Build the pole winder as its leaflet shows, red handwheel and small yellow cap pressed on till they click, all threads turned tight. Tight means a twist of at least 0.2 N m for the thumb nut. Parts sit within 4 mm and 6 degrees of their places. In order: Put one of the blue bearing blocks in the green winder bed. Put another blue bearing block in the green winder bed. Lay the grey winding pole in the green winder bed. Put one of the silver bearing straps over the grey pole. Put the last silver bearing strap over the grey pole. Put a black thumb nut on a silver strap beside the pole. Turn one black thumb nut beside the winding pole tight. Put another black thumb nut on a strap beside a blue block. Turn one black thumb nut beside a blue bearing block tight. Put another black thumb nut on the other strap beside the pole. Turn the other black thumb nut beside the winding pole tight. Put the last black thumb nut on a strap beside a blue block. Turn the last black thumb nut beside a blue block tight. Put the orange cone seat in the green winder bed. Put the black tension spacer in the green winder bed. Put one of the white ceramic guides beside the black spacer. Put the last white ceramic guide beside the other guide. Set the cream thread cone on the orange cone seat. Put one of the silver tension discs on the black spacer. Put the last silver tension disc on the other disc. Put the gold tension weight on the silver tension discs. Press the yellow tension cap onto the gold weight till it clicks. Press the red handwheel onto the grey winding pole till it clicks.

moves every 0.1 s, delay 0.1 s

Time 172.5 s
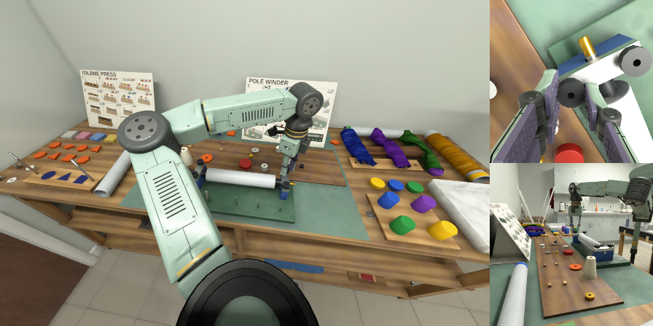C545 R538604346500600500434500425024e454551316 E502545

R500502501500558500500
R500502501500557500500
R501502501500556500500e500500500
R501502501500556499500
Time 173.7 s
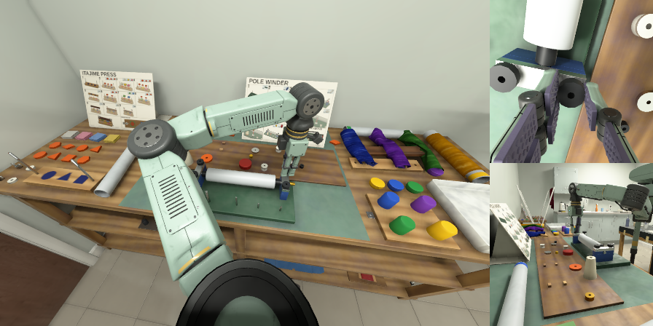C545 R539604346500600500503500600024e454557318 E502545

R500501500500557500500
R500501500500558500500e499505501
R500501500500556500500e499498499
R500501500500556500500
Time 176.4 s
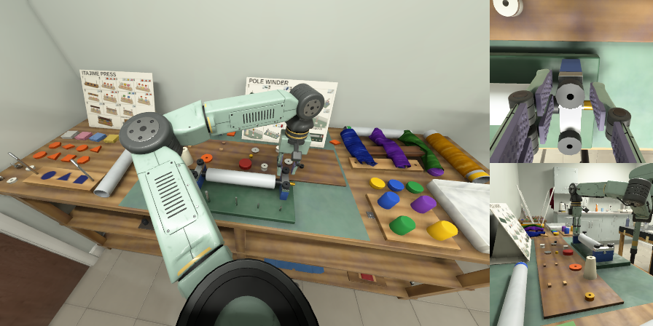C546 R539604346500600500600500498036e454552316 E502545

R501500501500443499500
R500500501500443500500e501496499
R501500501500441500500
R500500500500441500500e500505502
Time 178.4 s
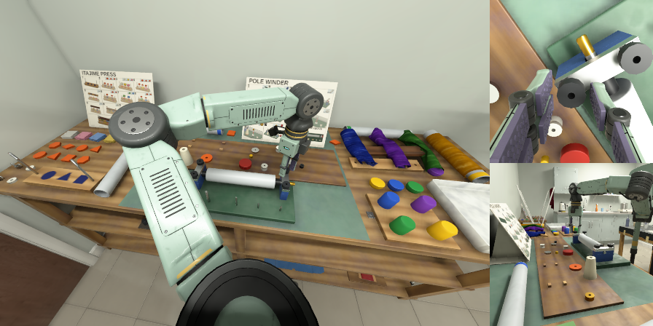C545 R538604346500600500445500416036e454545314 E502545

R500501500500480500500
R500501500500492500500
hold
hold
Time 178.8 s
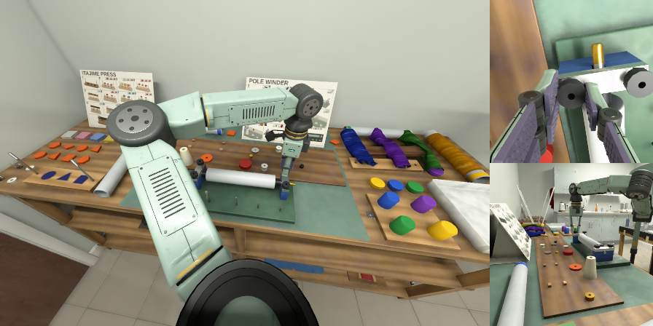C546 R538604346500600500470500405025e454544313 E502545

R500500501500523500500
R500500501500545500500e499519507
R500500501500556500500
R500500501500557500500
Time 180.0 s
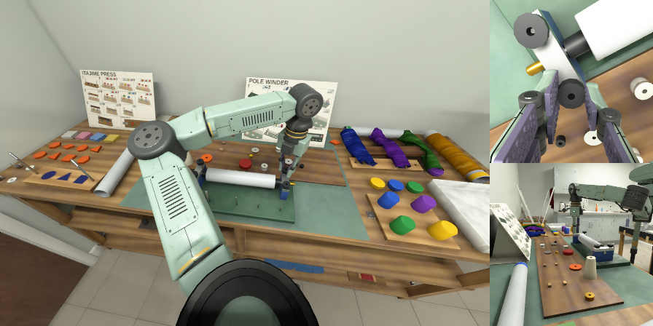C545 R539604346500600500428500569024e454558318 E502545

R500500501500557500500
R500500501500556500500e500503501
R501500501501556500500e500496499
R501500501501557500500
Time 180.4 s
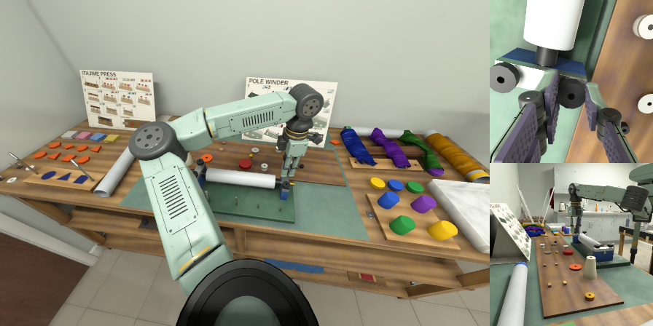C546 R539605346500600500502500600024e454558319 E502545

R501500501500556500500e500503501
R500500500500557500500e499498499
R500500500500558499500
R500500500500558500500e500504501
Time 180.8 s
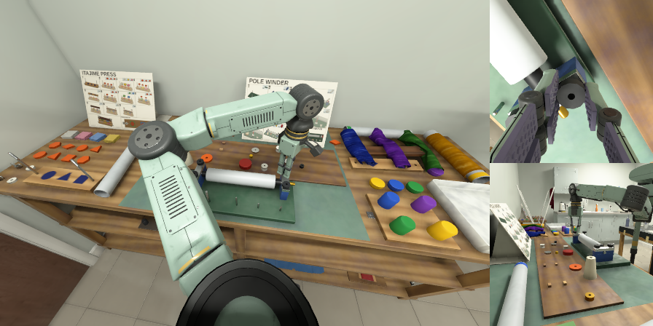C546 R539605346500600500566500575024e454558318 E502545

R500499500500556500500e499494498
R500499500500556499500
R500499500500556499500e499503500
R500499500500557500500e499497499
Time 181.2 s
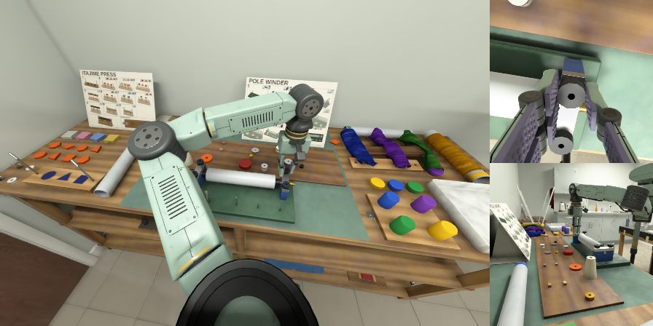C546 R538605346500600500600500493024e454558318 E502545

R500499500500557499500
R500499500500554499500
R500499500500544500500
R500499500500531500512
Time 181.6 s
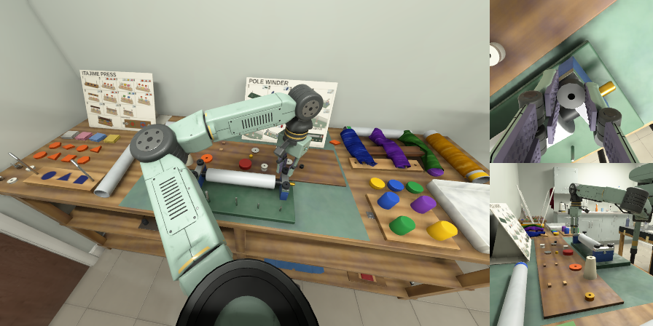C546 R538605346500600500565500424024e454560319 E502545

R500499500500516500500
R500499500500506500500
R500500500
hold
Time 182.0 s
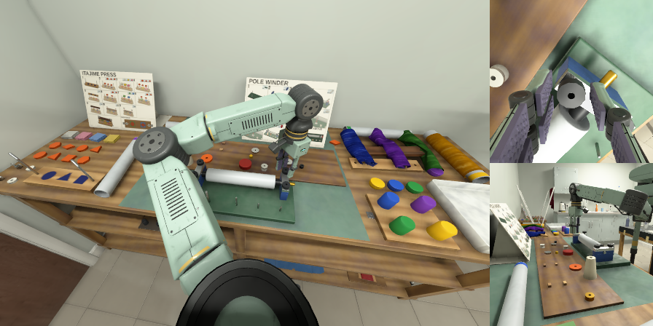C546 R538605346500600500548500412036e454562319 E502545

hold
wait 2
R500500500500477500500e499490497
R500500500500454500500
R501499500500444500500
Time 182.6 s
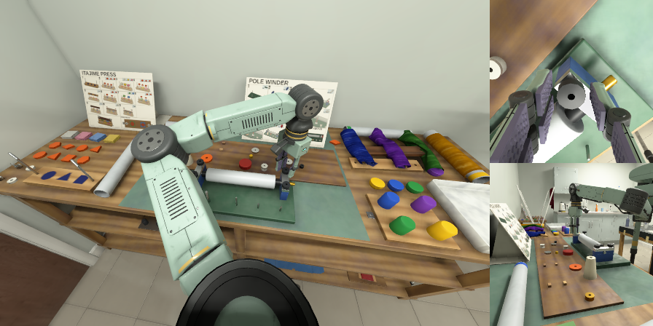C546 R538605346500600500566500425036e454561319 E502545

R501500500500443499500
R501500500500442499500
R500500500500442500500
R500500500500442500500
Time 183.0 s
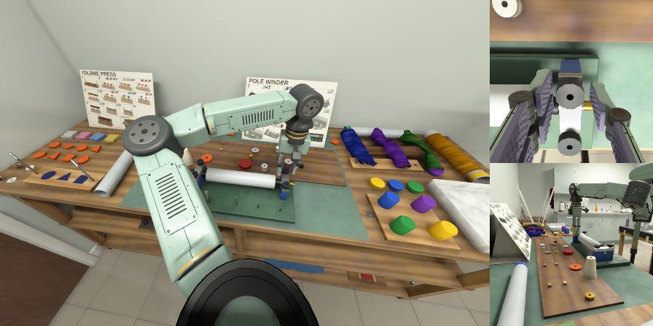C546 R539604346500600500600500497036e454554317 E502545

R500500501500442500500
R500500500500442499500
R500499500500443499500e500496498
R501500500500443500500
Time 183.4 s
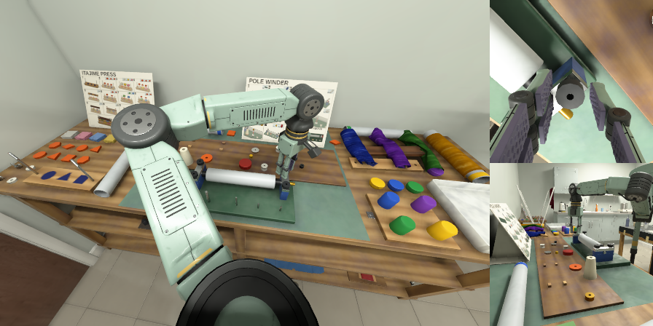C546 R539605346500600500570500571036e454546315 E502545

R500500501500442500500e501504502
R500500501500441500500
R500500501500443499500e499503501
R500500501500442500500e500501501
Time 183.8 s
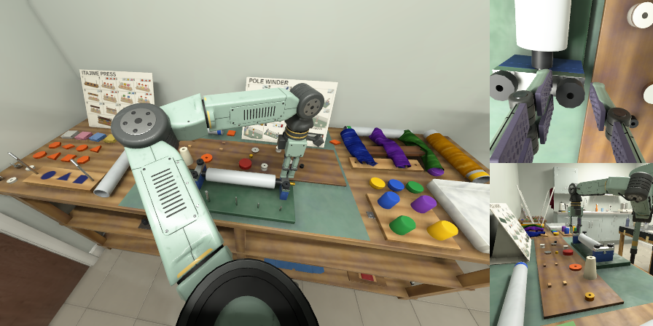C546 R539604346500600500494500600036e454546314 E502545

R500500500500443500500e500500500
R499500500500442500500e500501500
R499500500500443500500
R499500500500442500500e499504501
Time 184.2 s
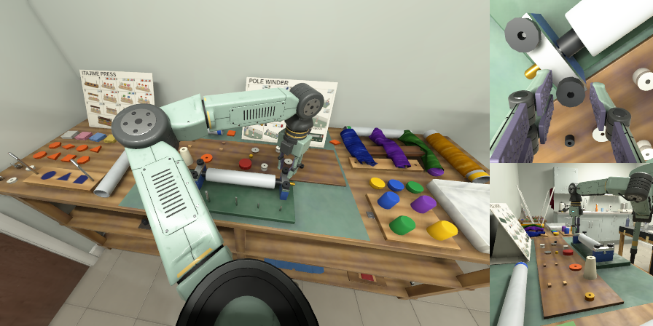C546 R539604347500600500429500571036e454547315 E502545

R499500500500442500500
R500500500500442499500e498503500
R499499500500442500500e500500500
R499500499499443500500e499499499
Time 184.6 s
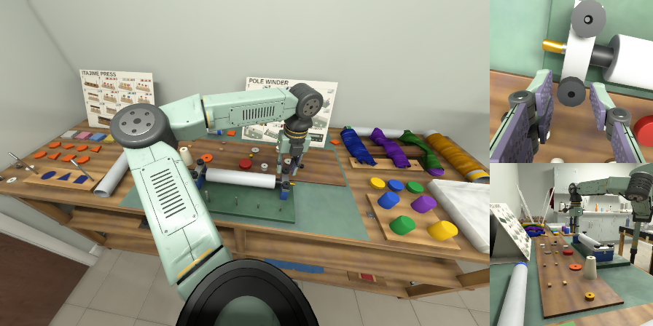C546 R538604347500600500401500484036e454546314 E502545

R500501499500446500464e500502501
R500501500500462500500
R500501500500480500500
R500500500500492500500
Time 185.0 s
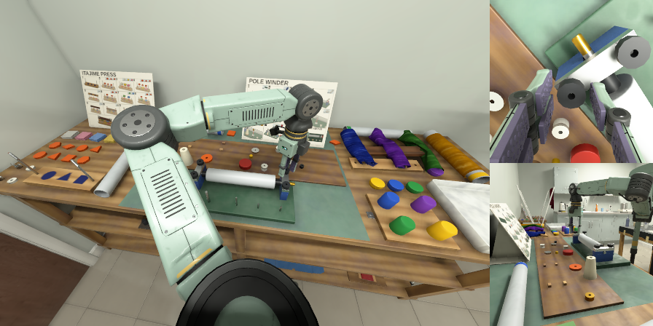C546 R538605346500600500429500430036e454547314 E502545

hold
hold
hold
hold
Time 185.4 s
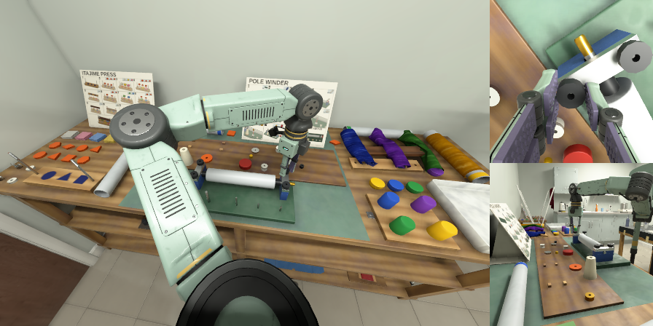C546 R538605346500600500434500425026e454546314 E502545

hold
R500500501500523500500
R501500501500545500500e500518507
R501500501500555500500
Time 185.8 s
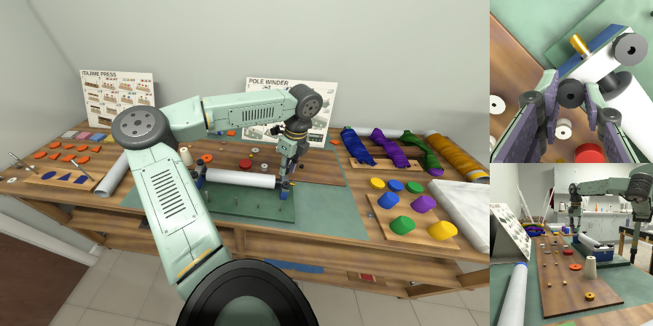C546 R538605346500600500420500440024e453547315 E502545

R501500501500557500500
R501500501500556500500
R501500501500557500500
R501500501500556500500
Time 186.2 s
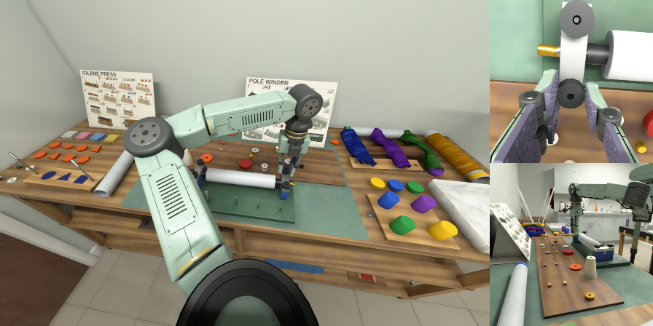C546 R538605346500600500402500517024e454555317 E502545

R501500501500556500500e500503501
R501500500500557500500
R501500500500556500500
R501500500500557500500e500496499
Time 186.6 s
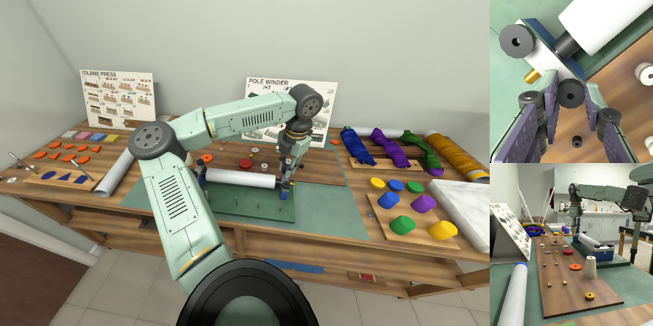C545 R538605347500600500436500577024e454558318 E502545

R501500500500557500500
R501500500500557500500
R500500500500557500500e500497499
R500500500500557500500
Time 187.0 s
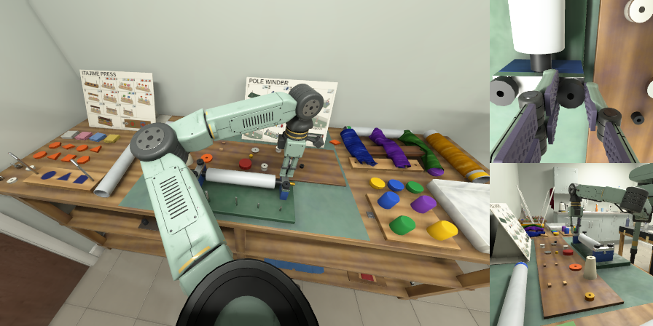C546 R539605346500600500522500597024e454559319 E502545

R500500500500557500500e499501500
R500499500500557500500e499496499
R500499500500556500500e498495498
R500499500500557500500
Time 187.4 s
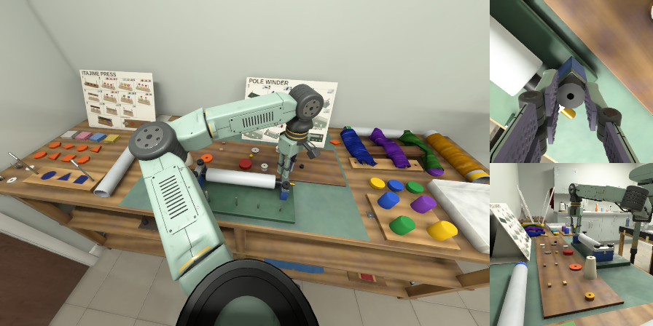C546 R539605346500600500586500551024e454558318 E502545

R500499500500557500500e499498499
R499499500501556500500e499495498
R499499500501557500500
R499499501500556500500
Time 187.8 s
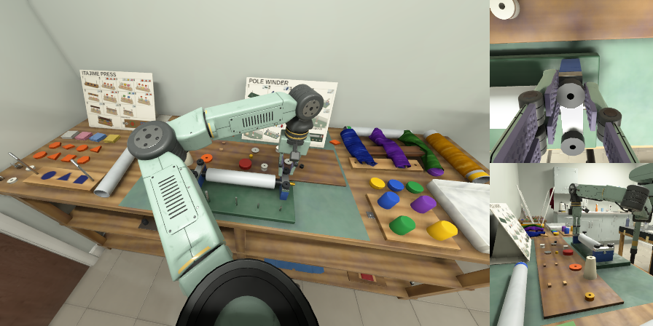C546 R538605346500600500596500472024e454558318 E502545

R500499501500554500500
R500499501500543500500
R500499501500531499512
R500499501500516499500
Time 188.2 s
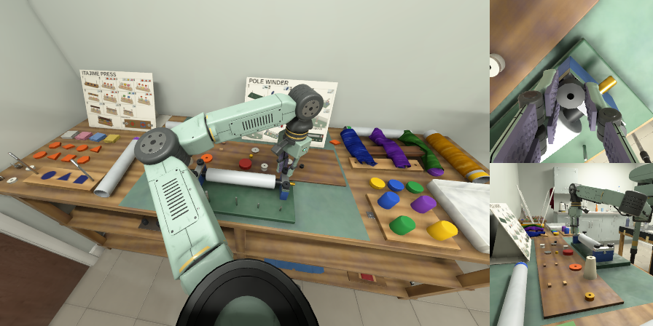C546 R538605346499600500556500417024e454563320 E502545

R500499501500507500500
hold
R500500500500500500500
hold
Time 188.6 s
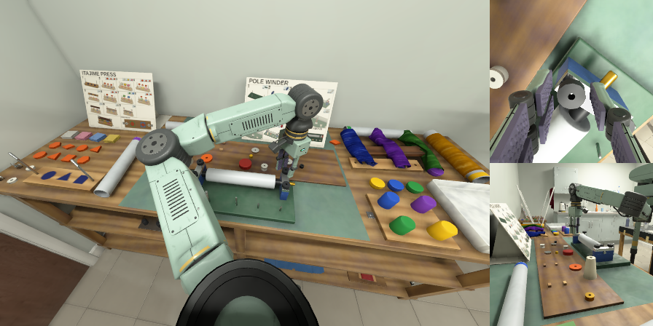C546 R538605346500600500547500412036e454564320 E502545

hold
hold
hold
R500500499500477500500
R500500499500454500500
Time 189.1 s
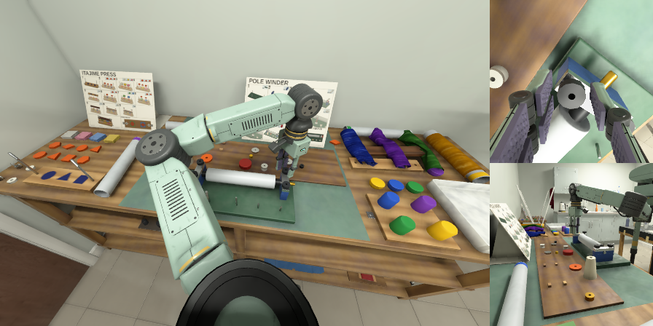C546 R538605346500600500550500413036e454564320 E502545

R501500500500443500500
R501500500500443500500
R501500500500442500500
R500500500500442500500
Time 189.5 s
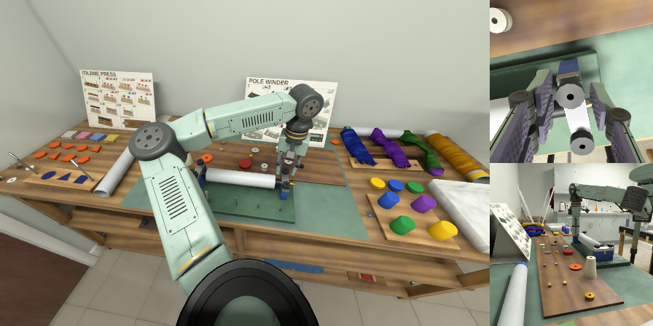C546 R539605346500600500597500475036e454559318 E502545

R500500501500441500500
R500500501500443499500
R500500500500442499500
R500500500500442500500
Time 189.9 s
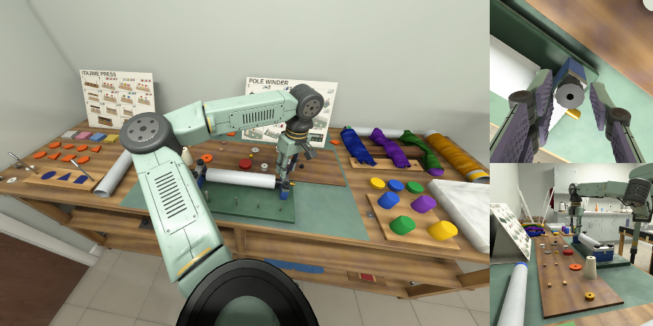C546 R539605346500600500589500546036e454552316 E502545

R501500500500442500500e503488497
R501499501500442500500e501495499
R500500501500442499500e501497499
R499500501500442500500e499502500
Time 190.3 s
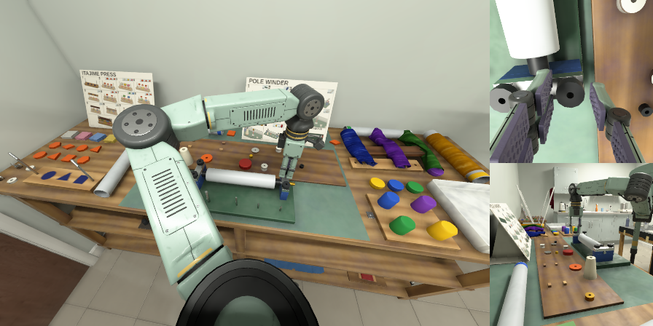C546 R539605346500600500515500599036e454547315 E502545

R499500500500442500500
R500500500500442500500e499503501
R500500500500442500500
R500500500500443500500e499503501
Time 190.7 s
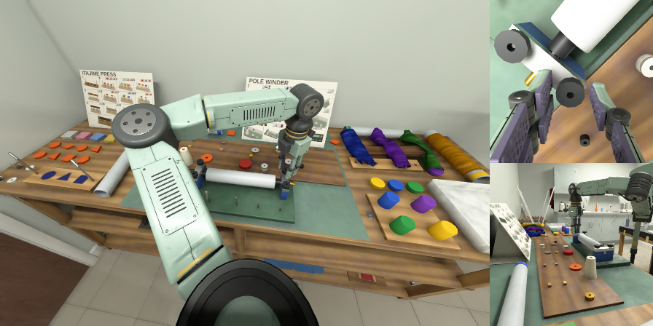C546 R539605347500600500444500583036e454546315 E502545

R499500501500442500500e499502500
R499500500500442500500e499500499
R499500500500443500500e499501500
R499500499500443500500
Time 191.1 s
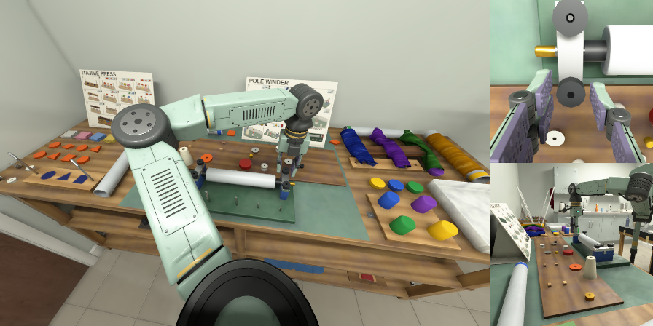C546 R538605347500600500400500505036e454546314 E502545

R500500500500443500500e498502500
R500500500500446500464e499502500
R500501500500461500500
R500500500500480500500
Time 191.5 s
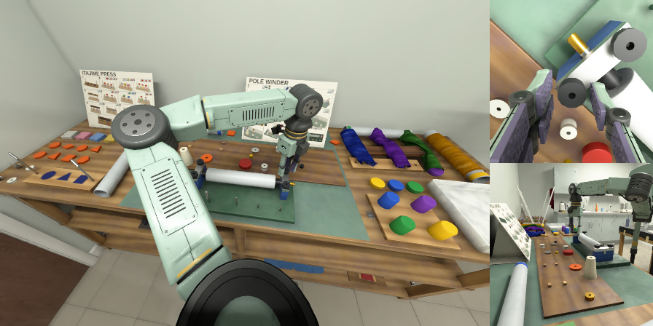C546 R538605347500600500426500433034e454547314 E502545

R500500499500492500500
hold
hold
hold
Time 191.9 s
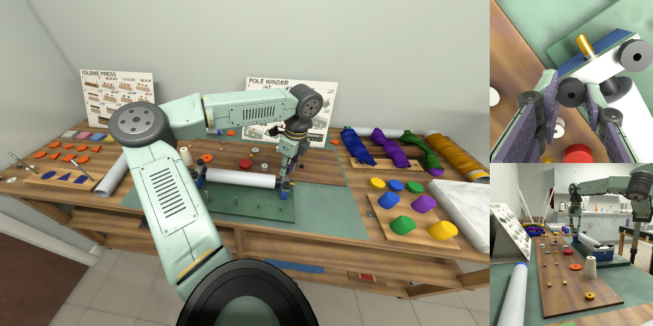C546 R538605346500600500434500425026e454545314 E502545

hold
R501500500500523500500
R501500500500545500500
R501500500500556500500
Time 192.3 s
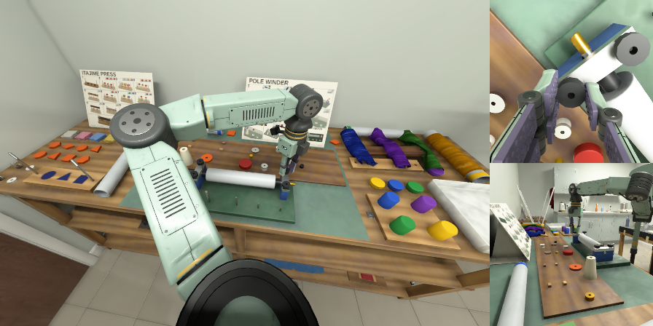C546 R538605347500600500420500440025e454546314 E502545

R501500500500558500500e500522508
R501500500500557500500
R501500500500558500500
R500500500500557500500
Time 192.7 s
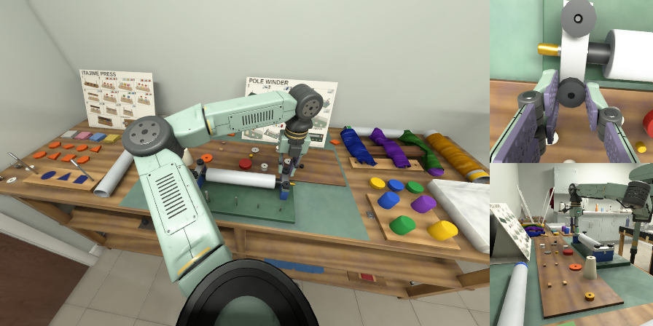C546 R538605347500600500402500518025e454554317 E502545

R500500500500555500500
R500500500500557500500e500500500
R500500500500556500500
R500500500500557500500e501502501
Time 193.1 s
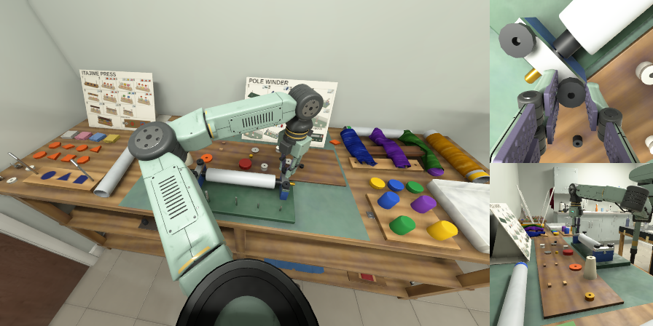C546 R539605346500600500445500584025e454558318 E502545

R500500500500556500500e501495499
R500500500500556500500
R500500500500556500500e501502501
R499499501500556500500e500497499
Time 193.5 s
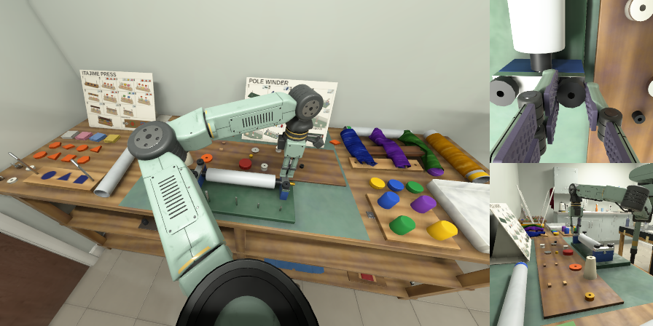C545 R539605346500600500513500599025e454558318 E502545

R500499501500556500500
R500499501501556500500
R500499501501556500500e499497499
R500499501501556500500
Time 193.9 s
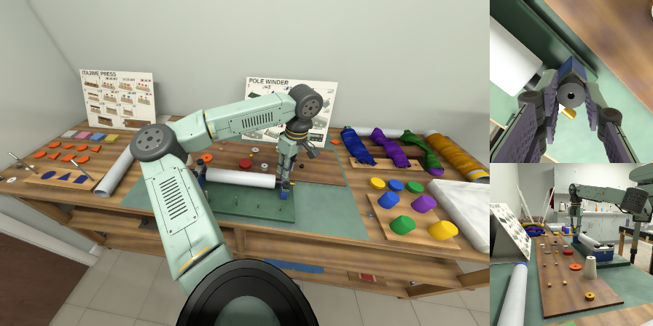C546 R539605346500600499581500559025e454560319 E502545

R500499501501557500500e501501501
R500499501501556500500e500496499
R500499501501556500500e499494498
R500499501501556500500
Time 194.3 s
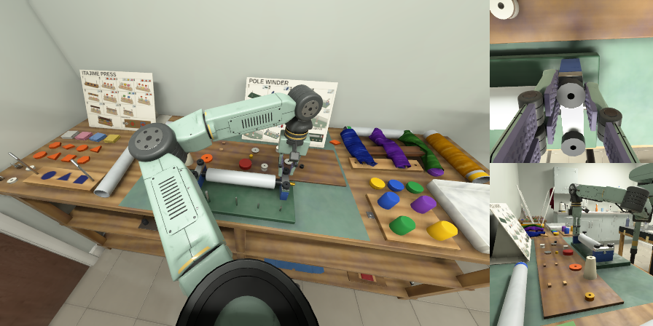C546 R538605346500600500596500473025e454559318 E502545

R500499501501555500500
R500499501501543500500
R500499501501530500511
R500499501501516500500
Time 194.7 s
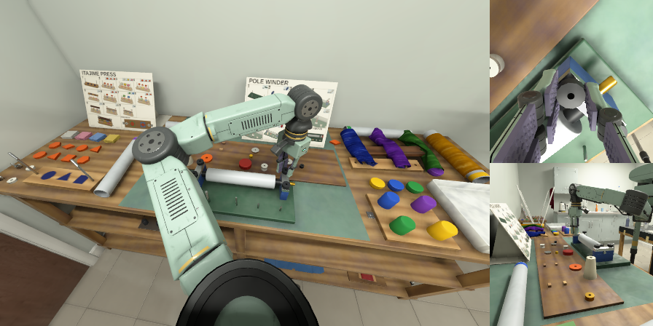C546 R538605346500600500556500417025e454562319 E502545

R500499501501507500500
hold
hold
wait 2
R501500500500477500500
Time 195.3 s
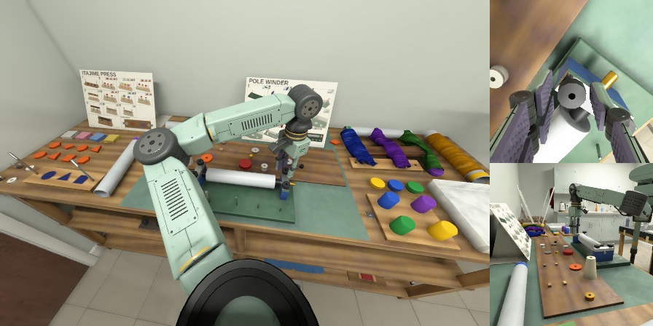C546 R538605346500600500548500412036e454563319 E502545

R501500499499454500500
R500500499499442500500
R500499500500442500500
R501500500500443500500
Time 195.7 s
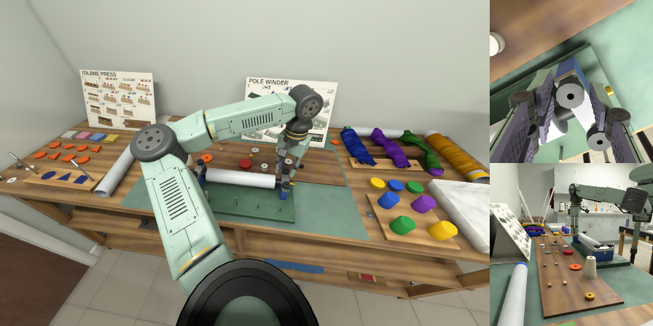C546 R538605346500600500579500439036e454559319 E502545

R501500500500441500500
R500500501500442500500
R500500501500441500500
R501499501500443499500
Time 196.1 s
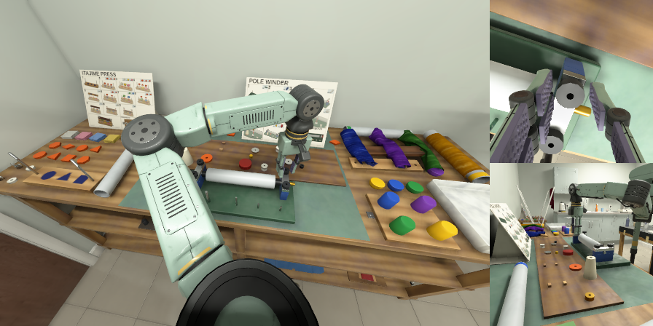C546 R539605346500600500596501529036e454552317 E502545

R500499500500443500500
R500500500500443500500e501494498
R500500501500442500500
R500500501500443500500e499504501
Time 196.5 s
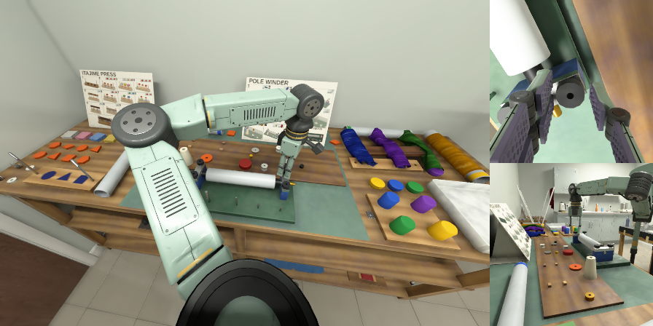C545 R539605346500600500543500590036e454546315 E502545

R499500501500443500500
R500501500500442500500e499504501
R499500500500442500500e499502500
R500500500500442500500e499500500
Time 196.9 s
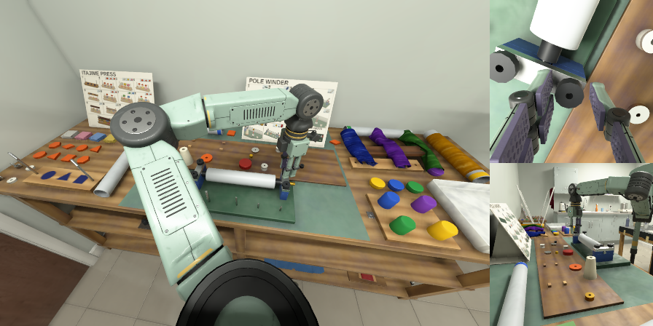C546 R538605347500600500464500593036e454546314 E502545

R500500500500442500500e499501500
R500500500500442500500
R499500500500442500500e499502500
R499499500500443500500e499501500
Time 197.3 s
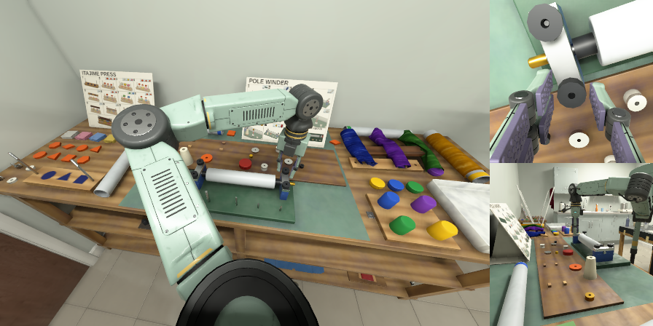C546 R539605347500600500406500535036e454546314 E502545

R500500499500442500500e499504501
R499500500500441500500e500500500
R499500500500442500500e500498499
R499500500500443500500e500500500
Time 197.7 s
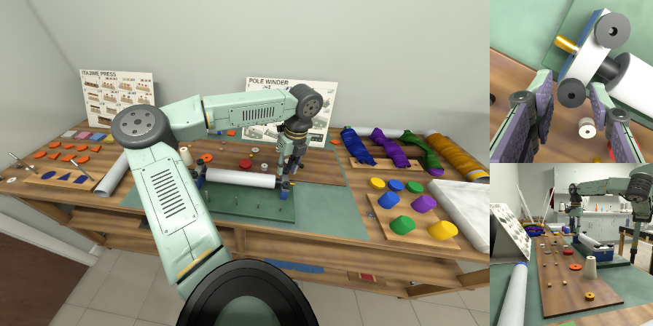C546 R538605346500600500411500454036e454547314 E502545

R500500499500445500464
R500500499500461500500e500495498
R500501499500479500500
hold
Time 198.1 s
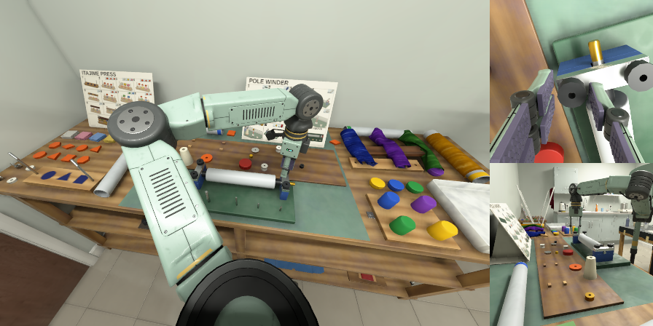C546 R538605346500600500460500409034e454545314 E502545

hold
hold
R500501501500500500500
hold
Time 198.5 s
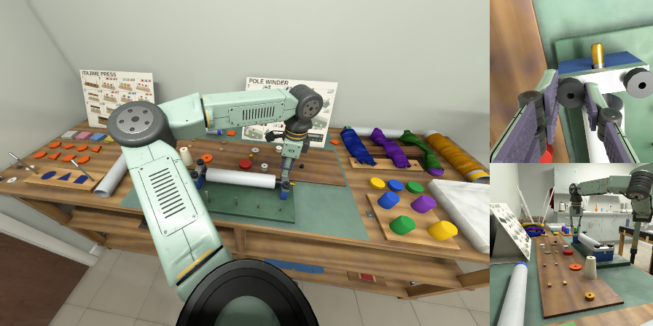C546 R538605346500600500470500405025e454545314 E502545

hold
R501501501500523500500
R501501501500545500500
R501501501500556500500
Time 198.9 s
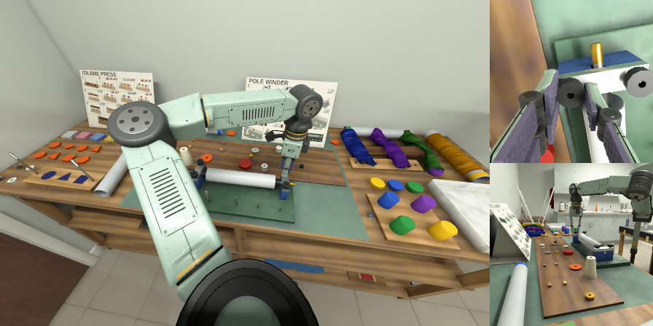C545 R538605346500600500461500408024e454546314 E502545

R501501501500557500500
R501501501500557500500e500520507
R501501501500556500500
R501500501500556500500
